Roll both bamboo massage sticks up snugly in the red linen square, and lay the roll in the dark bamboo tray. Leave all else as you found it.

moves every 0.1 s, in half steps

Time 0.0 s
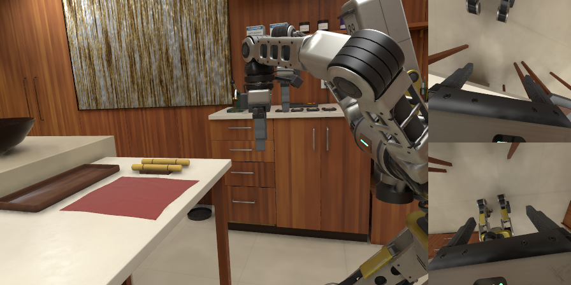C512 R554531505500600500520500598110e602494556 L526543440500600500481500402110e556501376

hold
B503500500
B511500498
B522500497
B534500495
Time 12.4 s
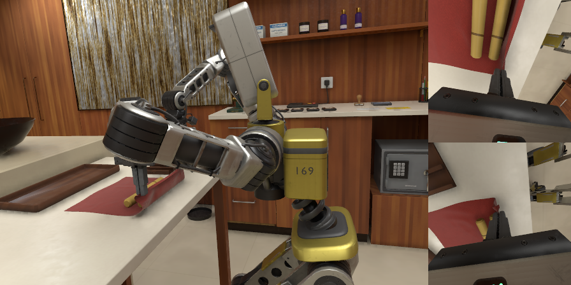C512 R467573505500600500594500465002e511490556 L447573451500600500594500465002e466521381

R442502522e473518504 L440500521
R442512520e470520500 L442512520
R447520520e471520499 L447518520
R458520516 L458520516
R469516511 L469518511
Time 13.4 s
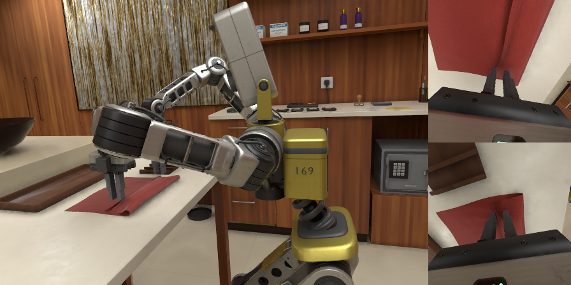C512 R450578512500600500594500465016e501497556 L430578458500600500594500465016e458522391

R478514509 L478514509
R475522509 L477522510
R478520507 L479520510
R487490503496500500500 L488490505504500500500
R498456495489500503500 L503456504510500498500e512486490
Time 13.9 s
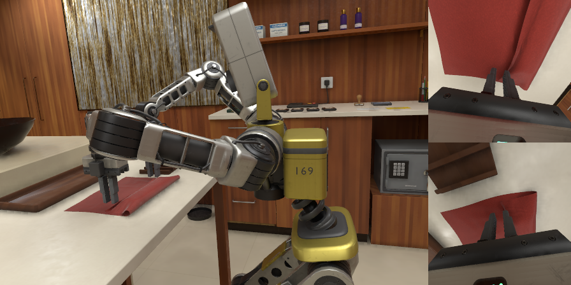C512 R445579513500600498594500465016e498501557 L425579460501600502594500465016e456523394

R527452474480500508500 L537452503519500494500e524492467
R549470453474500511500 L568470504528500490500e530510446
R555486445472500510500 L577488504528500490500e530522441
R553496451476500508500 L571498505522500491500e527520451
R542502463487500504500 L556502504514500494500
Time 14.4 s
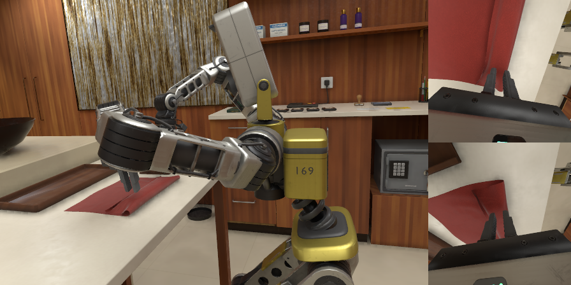C512 R457573502491597476594500465016e508497565 L442573461508597523594500465016e463525382

R531502471495500502500 L542500501506500497500
R515502483 L522500500
hold
hold
hold
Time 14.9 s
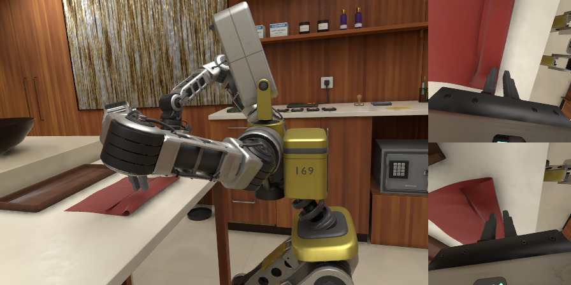C512 R460574499491596475594500465016e509495564 L446573461509596525594500465016e465526380

R488518505e491504495 L492520503
R477534510e480512494 L483536507
R464528513e476518499 L467528512
R453510516e477520501 L453508516
R450502519e478520502 L445500519
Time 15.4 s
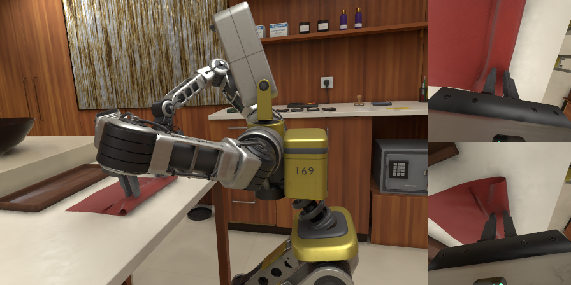C512 R451578502490596475594500465016e504499564 L438578464509596525594500465016e462527383

R450504519e477520501 L444504521
R450504519e478520500 L444502521
R450502519 L444502521
R451500517 L444500521
R456500516 L450500519
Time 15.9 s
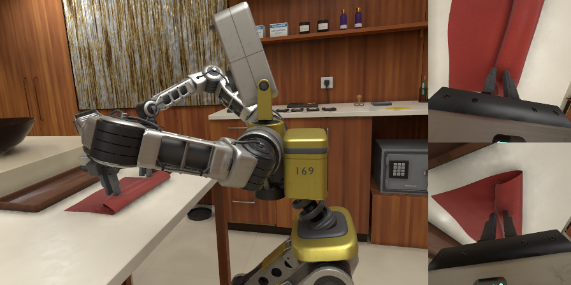C512 R438578507491596475594500465016e498504564 L423578470509596525594500465016e455527393

R475488509 L471488512
R496474507 L497476505
R518462534 L528476516496500503500
R534460574e554482553 L546490533492500503500e502472519
R551464601511500497500 L554498544483500507500
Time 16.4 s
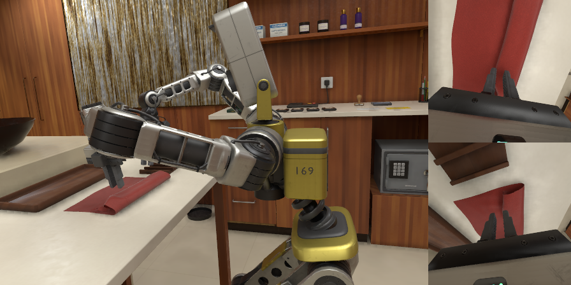C512 R441570519491597476594500465016e503503569 L427574475508598520594500465016e454523398

R565466606522500491500e562490555 L553498541477500510500
R566474599526500489500e555498546 L547498536475500509500
R562482589526500489500e545504539 L540500532478500507500
R553486572522500491500e538506531 L532500525484500505500
R541490555517500493500 L524500519489500503500
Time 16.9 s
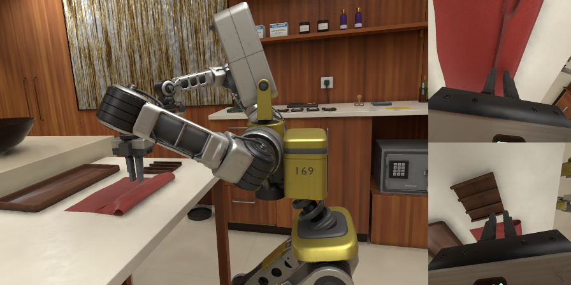C512 R457564542499600497594500465016e518503582 L439574484500600501594500465016e454514412

R525494531511500497500 L513500509
hold
L500500500
hold
hold
hold
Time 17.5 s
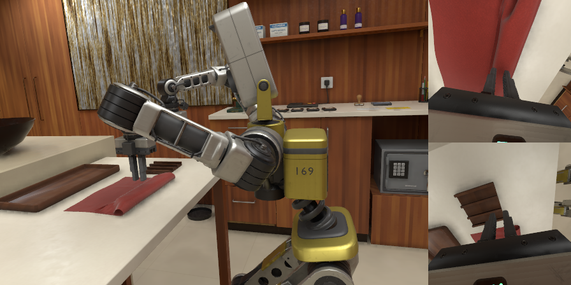C512 R459564544500600500594500465016e520502583 L440574485500600500594500465016e454513414

L531502489
L556508479
R500500500 L545518483
L514530494
L478524507
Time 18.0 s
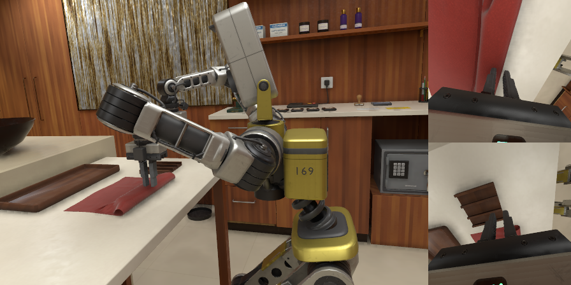C512 R459564544500600500594500465016e520502583 L447579482500600500594500465016e455514411

L452508518e490506524
L439502522
L436502523
L437504522
L437506522
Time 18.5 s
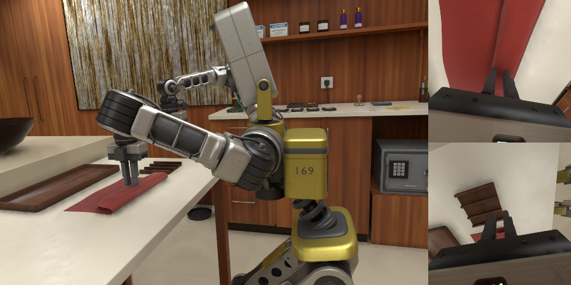C512 R459564544500600500594500465016e520502583 L431579488500600500594500465016e451517418

L439504522
L444498521
L467488512
L500474500
L549476483e517472468
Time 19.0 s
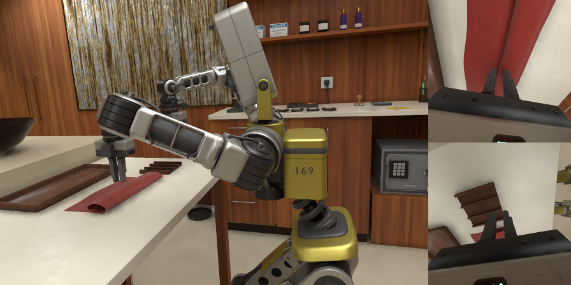C512 R459564544500600500594500465016e520502583 L423576491501600500594499465016e450519425

L584492469
L567514474
L525528491
L480524508
L452508518
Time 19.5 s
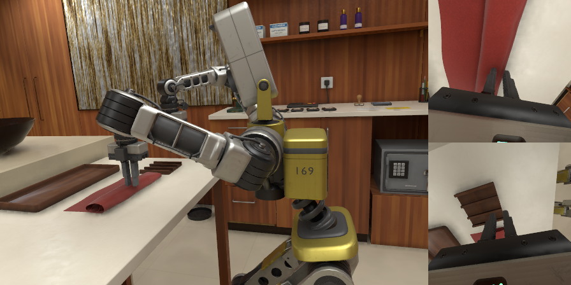C512 R459564544500600500594500465016e520502583 L433578487500600500594500465016e452516418

L439504522
L436502523
L436504523
L436504523
L439504522
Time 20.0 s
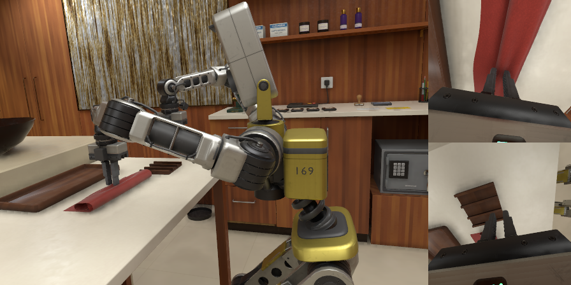C512 R459564544500600500594500465016e520502583 L415578494501600500594499465016e448522429

L444498521
L467488512
L495476502
L525474491e508474480
L545488483e509470460
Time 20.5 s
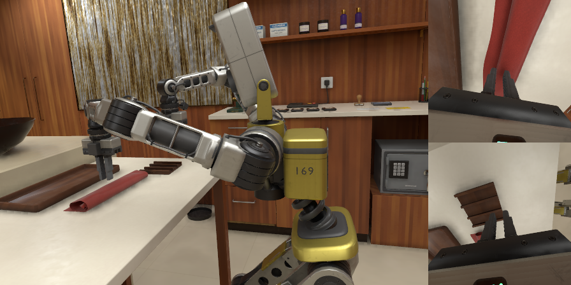C512 R459564544500600500594500465016e520502583 L413575495500600500594500465016e449522434

L548496482
L542496484
L536498487
L527498491
L513498496
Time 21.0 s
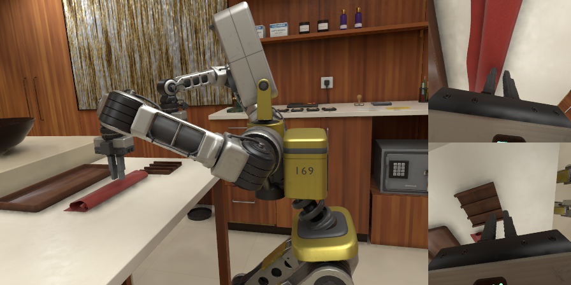C512 R459564544500600500594500465016e520502583 L422574491500600500594500465016e450517425

hold
hold
L500502500
L500504500
L500520500
L497534501
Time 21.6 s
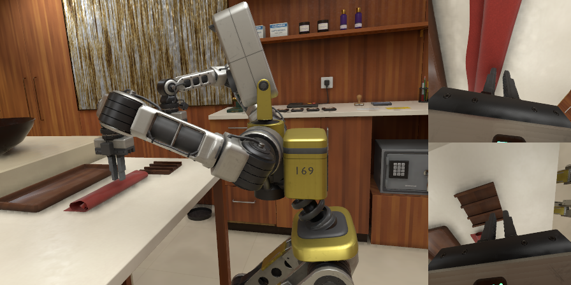C512 R459564544500600500594500465016e520502583 L422576491500600500594500465016e450518425

L476526508
L452508518
L441504523
L436502523
L436504523
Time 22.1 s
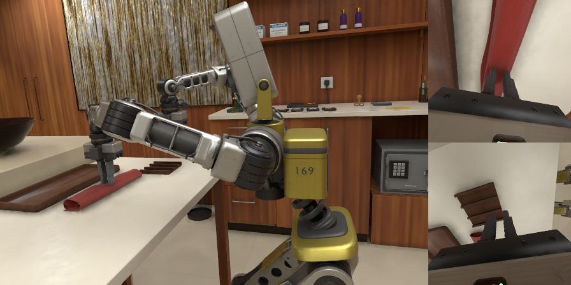C512 R459564544500600500594500465016e520502583 L410578496500600500594500465016e448523434

L436506523499500502500
L439504522501500507500
L444498521505500512500
L467488512
L494476499501500503517
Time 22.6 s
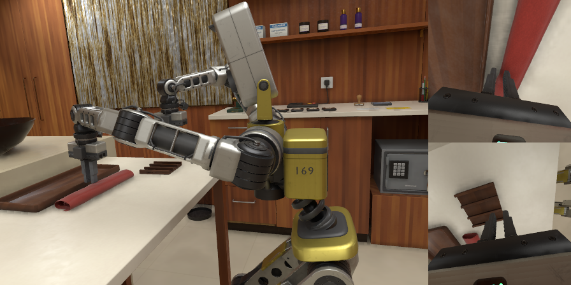C512 R459564544500600500594500465016e520502583 L396578501496600502594505465016e449529448

L524476479497500496500
L547486457496498491531
L563492440497494492500e499460402
L572492434499490497518
L572494436500488500500
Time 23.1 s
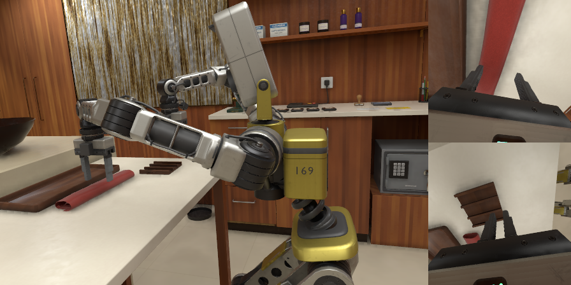C512 R459564544500600500594500465016e520502583 L409574489500600500595500469073e449520429

L563494443500488500512
L553496453501492498500
L542496463501494498500
L523498478
L508498493
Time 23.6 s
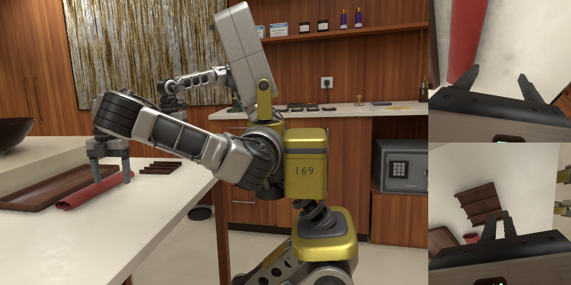C512 R459564544500600500594500465016e520502583 L422573478499600501597501476085e452517412

L502500501498500499500
hold
B501500499
B509500492
B524500480
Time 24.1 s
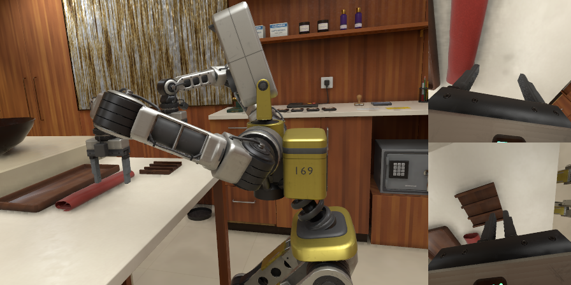C512 R459563545499600500593501464016e520502583 L421572479500600500597500475085e451517414

R498502504 B538499469
B543498466
B537499470
B523500481
R502498496
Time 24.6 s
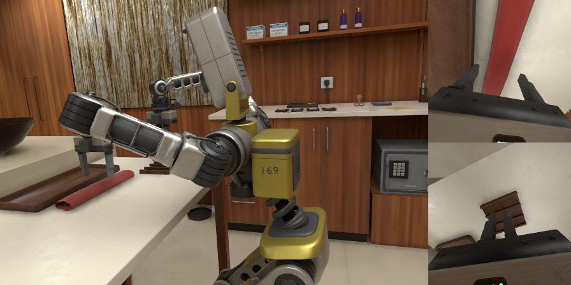C512 R448564561500600500589500454016e514502592 L404573498500600500594500465085e427517430

hold
L501498498
hold
hold
hold
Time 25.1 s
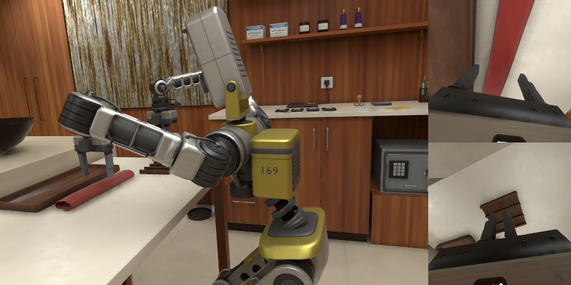C512 R449564560500600500589500454016e514502591 L404572498500600500594500465085e427517430

L502524501
L502546501500502500500
L502550501
L502540501500502500481
L500526500
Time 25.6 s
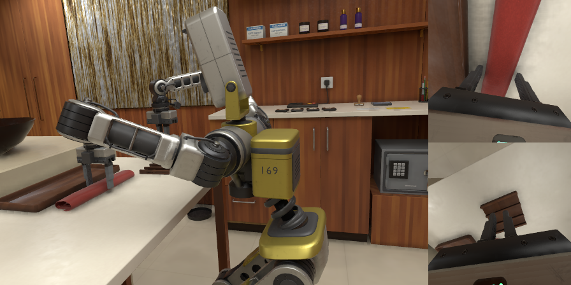C512 R449564560500600500589500454016e514502591 L405583498500600500593500464066e425520430

L500514500500500500480
L500506500
L500504500500500500497
L500504500
hold
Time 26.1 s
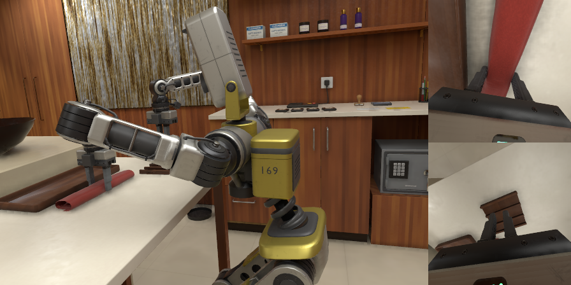C512 R449564560500600500589500454016e514502591 L404584498500600500593500464052e425521430

hold
L500488500
L500470500
L497452501500500500497
L496440503
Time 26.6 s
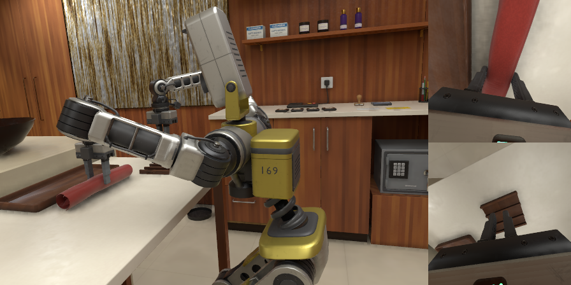C512 R449564560500600500589500454016e514502591 L404577498500600500593500464052e426520430

L494440503
L491446504e511478510
L489458503e509482509
L490468502e507488508
L495482502
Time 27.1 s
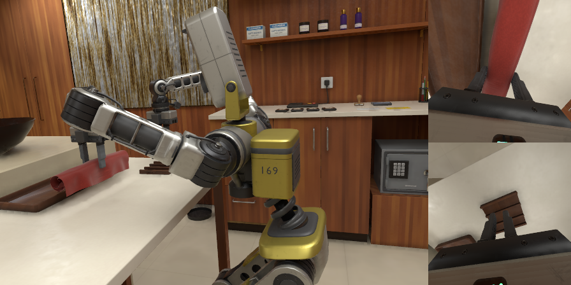C512 R449564560500600500589500454016e514502591 L402565499500600500593500464052e428515432

hold
hold
hold
hold
hold
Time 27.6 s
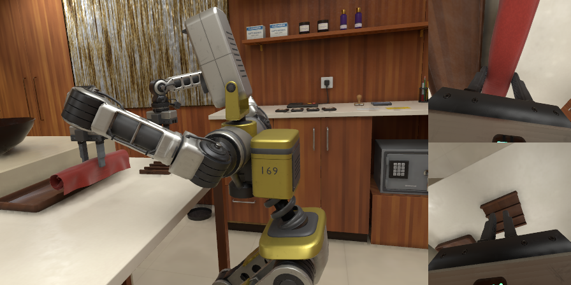C512 R449564560500600500589500454016e514502591 L402565499500600500593500464052e428515432

L476498508503498504500
L451498517504498509500
L433498526504498513500
L424496528505498516500
L419494530506498519500
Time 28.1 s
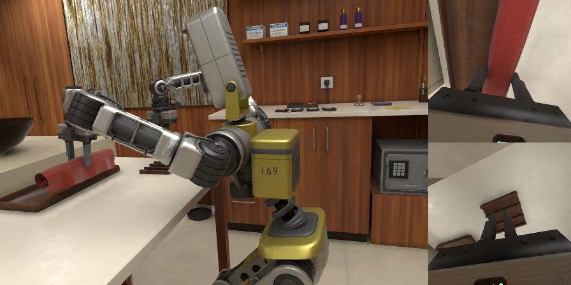C512 R449564560500600500589500454016e514502591 L386564505490599504593511466052e427517439

L419496530508496520500
L419496530506496519500
L419500530504498513500
L424518528503500508500
L439536522
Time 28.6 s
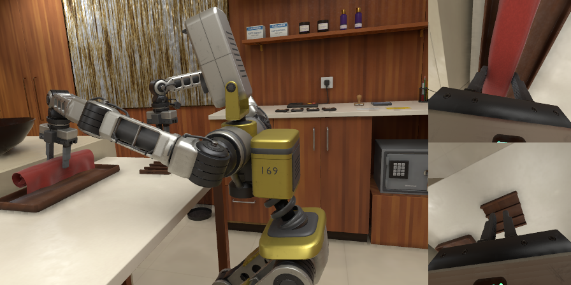C512 R449564560500600500589500454016e514502591 L365566513478597507592523469052e426523455

L475552509501500503500
L511560497
L533552488e487492439
L541538485e493486444
L538524488
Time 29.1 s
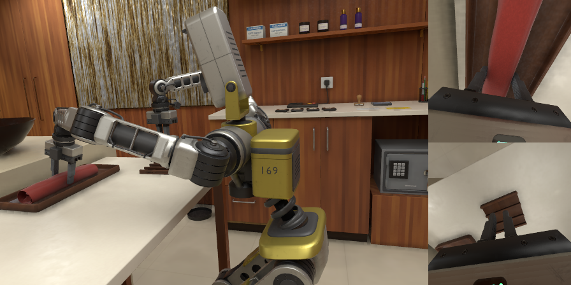C512 R449564560500600500589500455016e514502591 L369578512477597508592524469052e424526449

L527516491
L513508496
hold
hold
L500496500500500500510
L502494501500500500516
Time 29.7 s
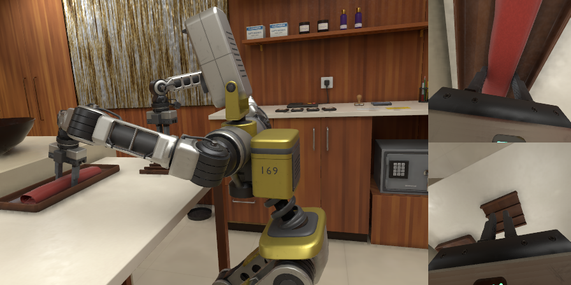C512 R449564560500600500589500454016e514502591 L372581510477597508592524469057e423525445

L500490500
L500486500
L505468498
L515446497
L532426490499500497500
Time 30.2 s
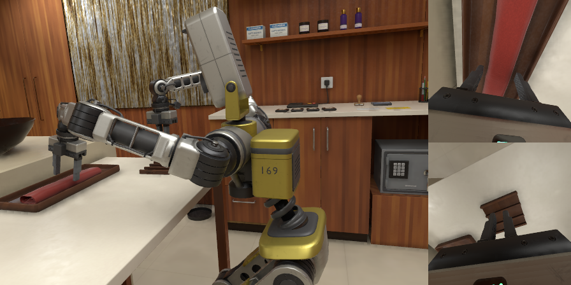C512 R449564560500600500589500454016e514502591 L374573510477597508592524469068e425522445

L552420482497500492509
L572426474494502486500
L584438472493502478505
L584448472491502478500e517468480
L576458474493502478503e516472481
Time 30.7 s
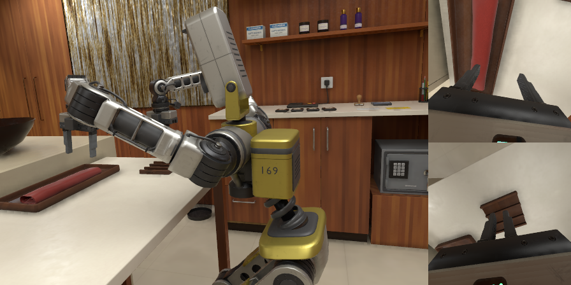C512 R449564560500600500589500454016e514502591 L393554503491600503594510467082e429512438

L563468478493502483500
L547476484495502488500
L527486491
hold
hold
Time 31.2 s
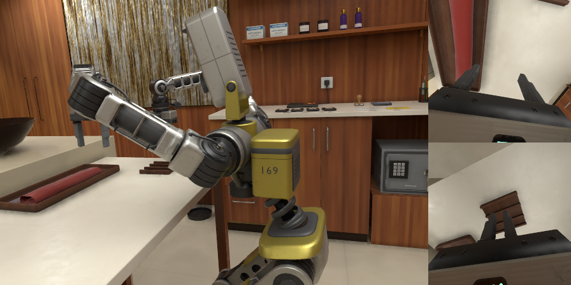C512 R449564560500600500589500454016e514502591 L403549500499600500594501465085e432509435

hold
hold
hold
hold
hold
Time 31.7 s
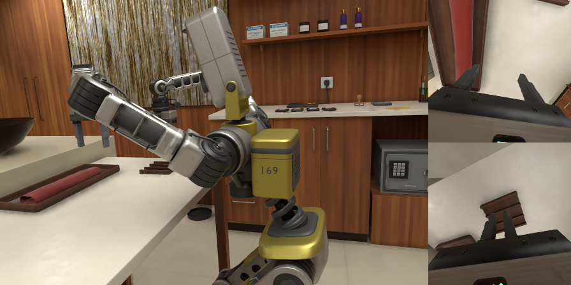C512 R449564560500600500589500454016e514502591 L403549500500600500594500465085e432509435

hold
hold
hold
hold
hold
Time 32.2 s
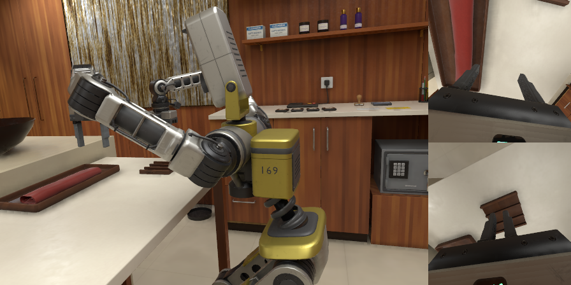C512 R449564560500600500589500454016e514502591 L403549500500600500594500465085e431509435

done
